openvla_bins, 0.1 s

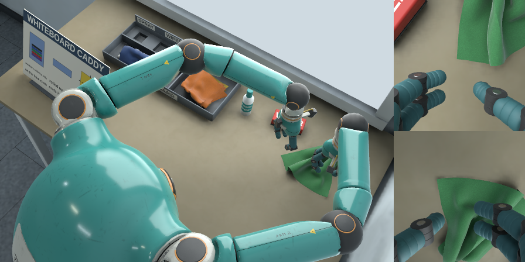R 393 115 1294, -2 54 84, -89 -39 23, 30, tips 0 -24 146, 12 23 147, -12 23 147. L 275 28 1346, 5 51 86, 29 81 -50, 28, tips 0 23 146, 12 -22 147, -12 -22 147. Base. Camera 1264, 3 -53 -85

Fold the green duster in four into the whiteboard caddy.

131 131 128 127 130 132 61 128 128 128 128 128 128 128 128 128 131 130 128 127 130 133 58 128 128 128 128 128 128 128 128 128 128 128 128
